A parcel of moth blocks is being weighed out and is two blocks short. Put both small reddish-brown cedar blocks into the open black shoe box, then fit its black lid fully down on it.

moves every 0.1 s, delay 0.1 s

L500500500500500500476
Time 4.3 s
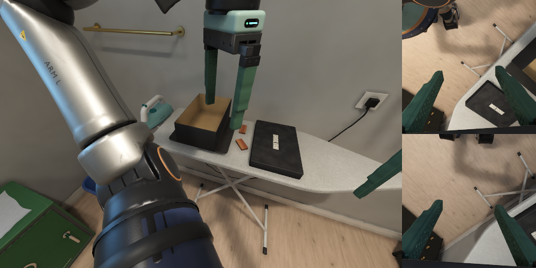C540 R565556270500600500458500591080e583510202 L510538311500600500458500591080e442498320

L502503503500498500500e502502505
L504506507501496500500e504506512
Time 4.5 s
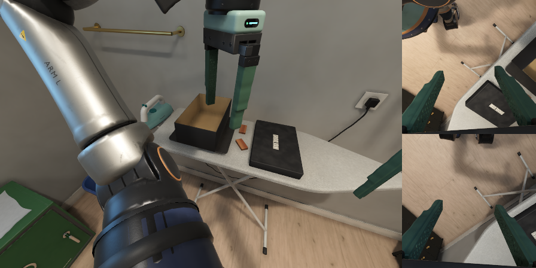C540 R565556270500600500458500591080e583510202 L511539312500600500456500590064e442499321

L508513515501491499500e506507513
L513520523502486499500
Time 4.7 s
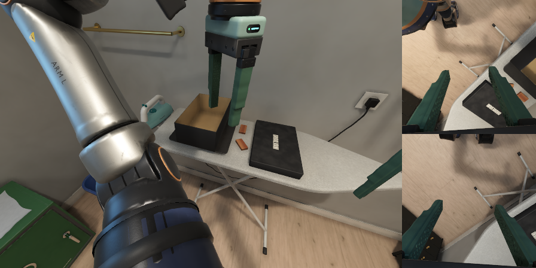C540 R565555270500600500458500591080e583510202 L513542316501600501449499586056e443500324

L516524528502484499500
L517525529503483499500
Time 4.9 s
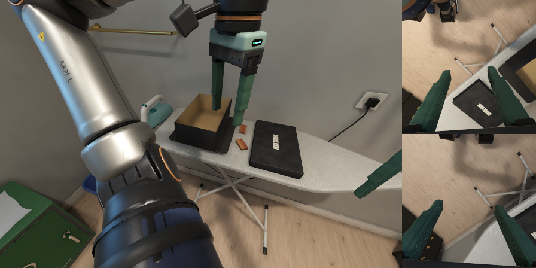C540 R565555270500600500458500591080e583510202 L515546321501600503441498581056e445501326

L518526530503482498500
L518526530503482498500
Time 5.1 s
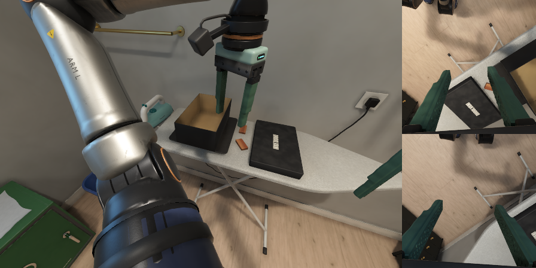C540 R565555270500600500458500591080e583510202 L520554329501600506428497569056e447500327

L518526531503482498500e515504514
L518526531503482498500e516505515
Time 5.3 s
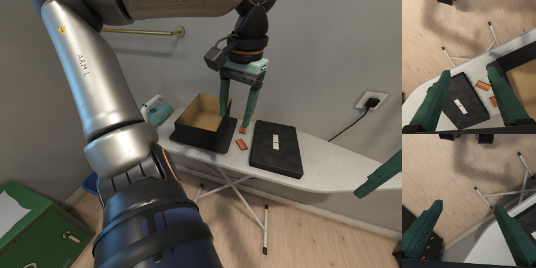C540 R565555270500600500458500591080e583510202 L524560336501600508419497558056e450501330

L518527531503482498500
L517526530503482499500
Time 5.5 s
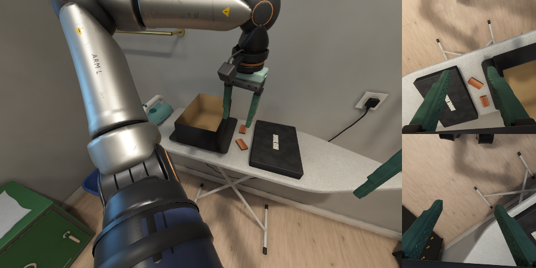C540 R565556270500600500458500591080e583510202 L527564341501600509413496550056e455501333

L517525529503482499500
L517526530503482498500
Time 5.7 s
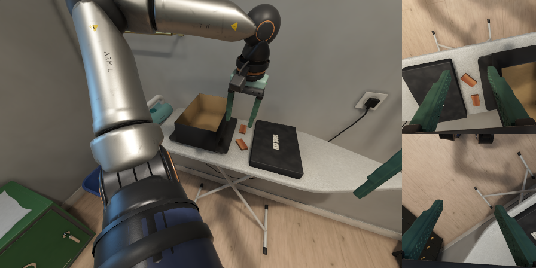C540 R565556270500600500458500591080e583510202 L532572350500599512406496534056e460501334

L517525530503483498500
L517525530503482498500e524509514
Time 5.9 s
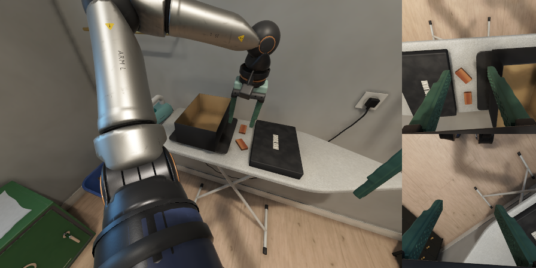C540 R565556270500600500458500591080e583510202 L534576355499599514403496524056e465501336

L517526530503482498500e524512515
L517528531502482498500
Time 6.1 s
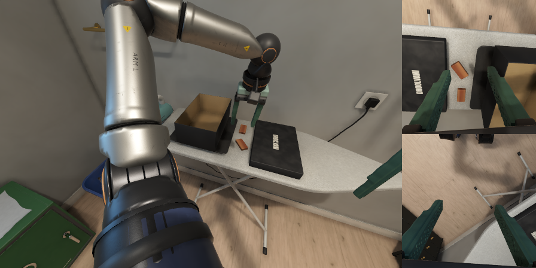C540 R565556270500600500458500591080e583510202 L538582361498599516401497510056e471504339

L517531530503483498500
L517534528503485499500
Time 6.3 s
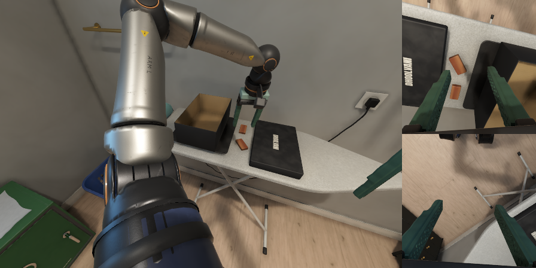C540 R565556270500600500458500591080e583510202 L542591369497598518400498494056e477505341

L516538527502487499500
L515541526502488499500e527525514
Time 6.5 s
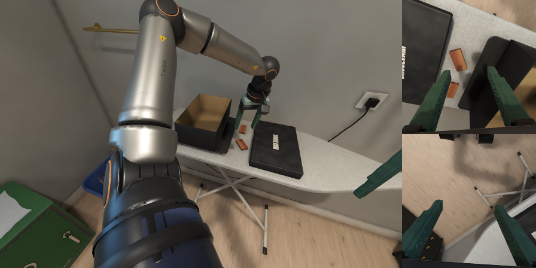C540 R565556270500600500458500591080e583510202 L545597374495598518401498486056e485509344

L514542523502490499500e524527513
L511543520501492499500
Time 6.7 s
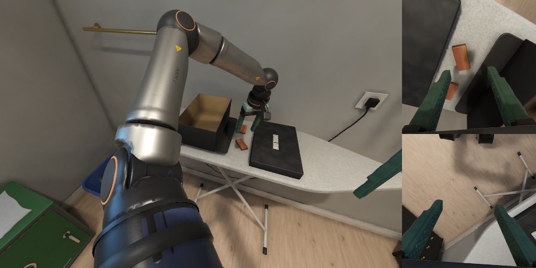C540 R565556270500600500458500591080e583510202 L548607379494598519402498479056e491515347

L509536514501495498500
L505525508501497499500
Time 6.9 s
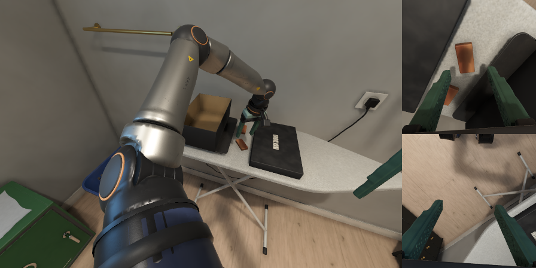C540 R565556270500600500458500591080e583510202 L549615383494598519403499474056e495520348

L502514503
L501505501
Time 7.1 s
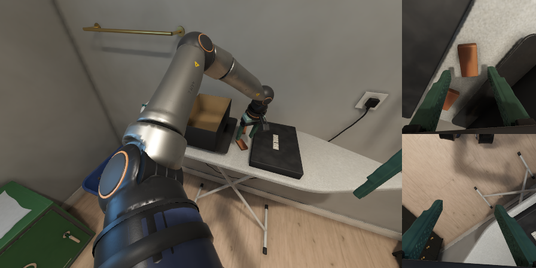C540 R565556270500600500458500591080e583510202 L550619383494598520404499473056e497522348

hold
L499500500
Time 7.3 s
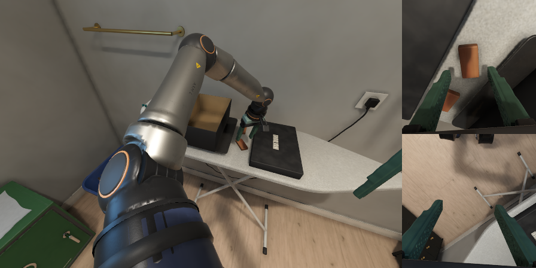C540 R565556270500600500458500591080e583510202 L550619384494598520404500473056e497522348

hold
L499504502
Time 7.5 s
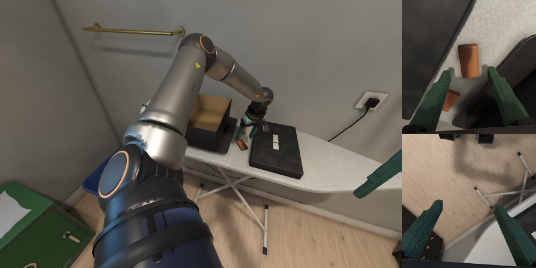C540 R565556270500600500458500591080e583510202 L550619384494598520404500473056e497522348

L499511505
L499518505
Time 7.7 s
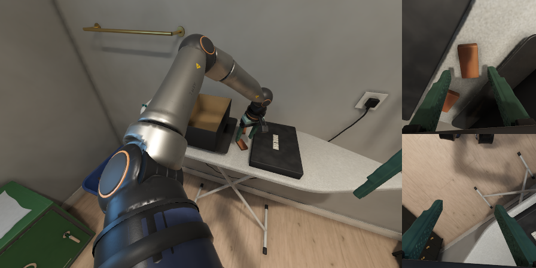C540 R565556270500600500458500591080e583510202 L550622385494598520404500473056e498523349

L499523503
L500521502
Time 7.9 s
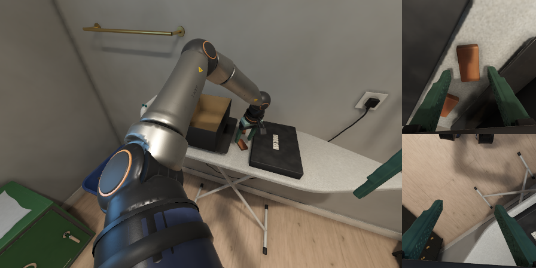C540 R565556270500600500458500591080e583510202 L549627385494598520404499473056e499526349

L500514501
L500507500
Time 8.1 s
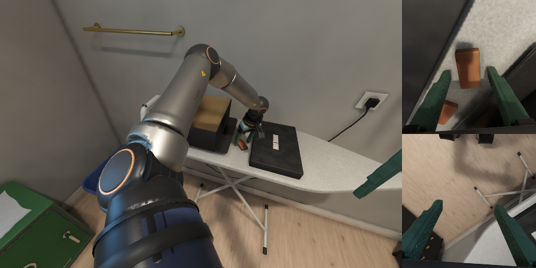C540 R565556270500600500458500591080e583510202 L549630386494598520404500473056e501528350

hold
hold
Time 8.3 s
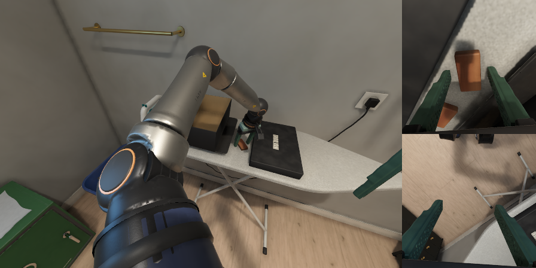C540 R565556270500600500458500591080e583510202 L549630386494598520404500473056e501528350

L500500500500500500474
hold
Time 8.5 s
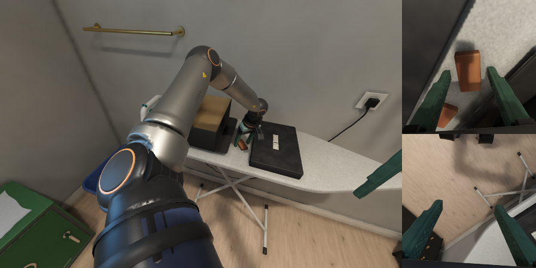C540 R565556270500600500458500591080e583510202 L549630386494598520404500473051e501528350

hold
hold
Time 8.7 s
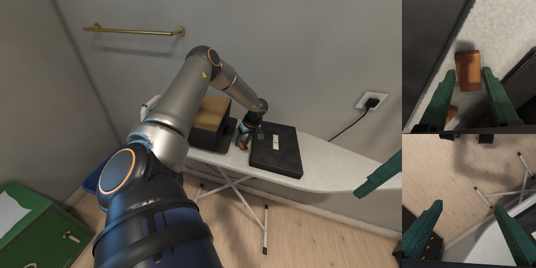C540 R565556270500600500458500591080e583510202 L549630386494598520404500473035e501528350

hold
L500499500500500500493
hold
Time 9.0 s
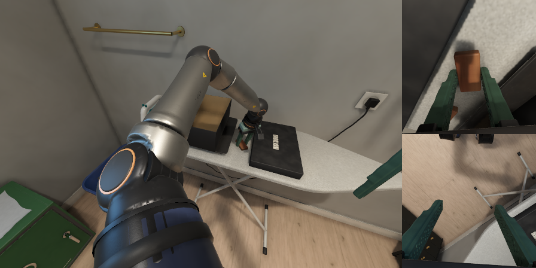C540 R565556270500600500458500591080e583510202 L549630386494598520404500473034e501528350

L500496500
L500489500
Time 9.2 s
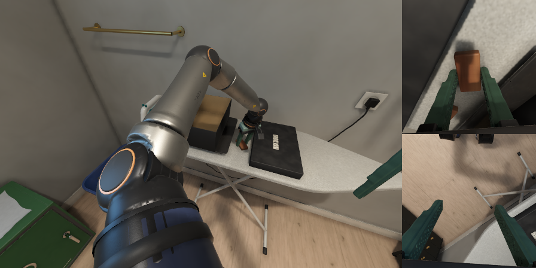C540 R565556270500600500458500591080e583510202 L549630386494598520404500473034e501527350

L499477500
L497464501
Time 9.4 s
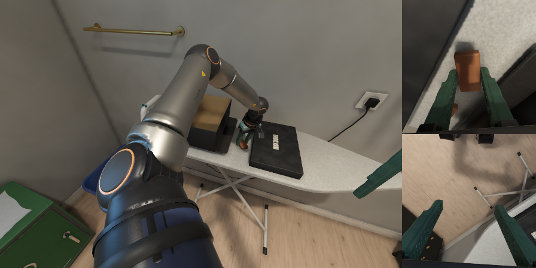C540 R565556270500600500458500591080e583510202 L549626386494598520404500473034e499525349

L494456501500501500500
L493451502
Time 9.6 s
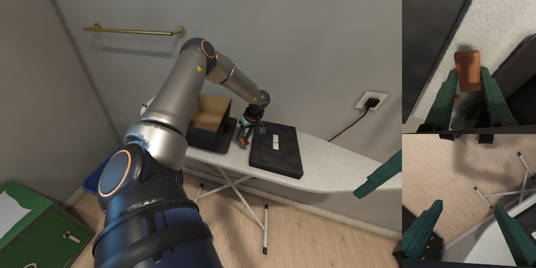C540 R565556270500600500458500591080e583510202 L548615386495598520403500474034e494520349

L492450502
L491450502
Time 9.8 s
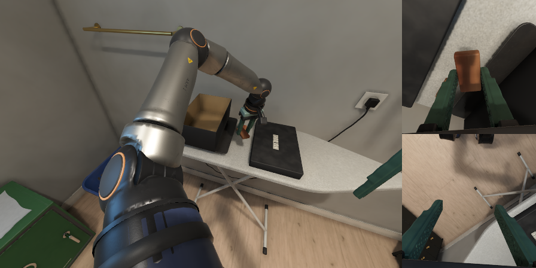C540 R565556270500600500458500591080e583510202 L546604386495598520403500474034e489516347

L487455504
L481464506
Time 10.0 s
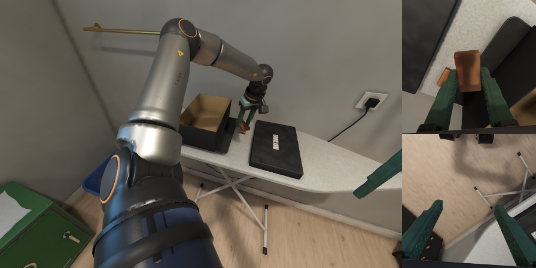C540 R565556270500600500458500591080e583510202 L545596387495598520403500474034e485513346

L471477509
L460488512
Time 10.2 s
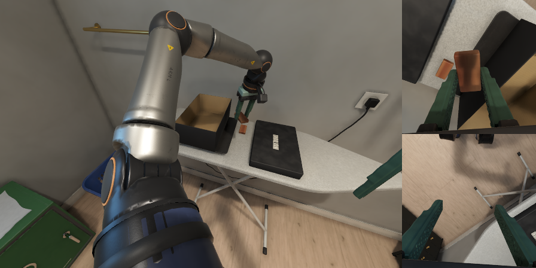C540 R565556270500600500458500591080e583510202 L540589388495598520403500474034e478512346

L455497513
L454500513
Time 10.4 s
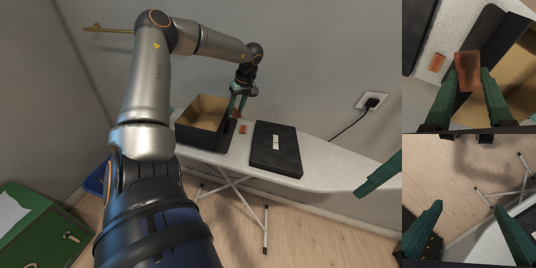C540 R565556270500600500458500591080e583510202 L528587392495598520404500474034e469513346

L454501514
L456503513
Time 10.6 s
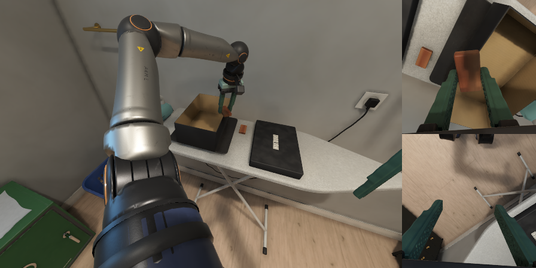C540 R565556270500600500458500591080e583510202 L520587394495598520404500474034e460516346

L461511511
L471522509
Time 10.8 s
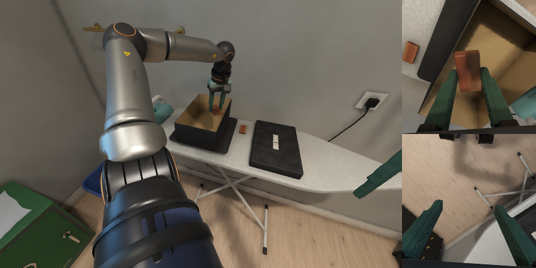C540 R565556270500600500458500591080e583510202 L510588397495598520404500474034e453519345

L481534506
L491543503500500500500
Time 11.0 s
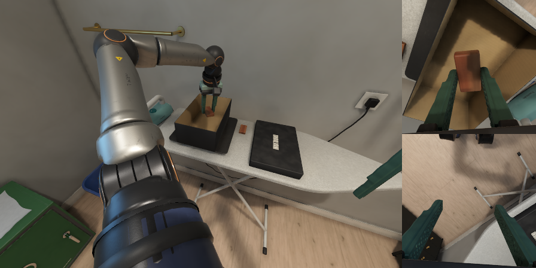C540 R565556270500600500458500591080e583510202 L504596399494598520404500473034e451522346

L495548502
L496549502
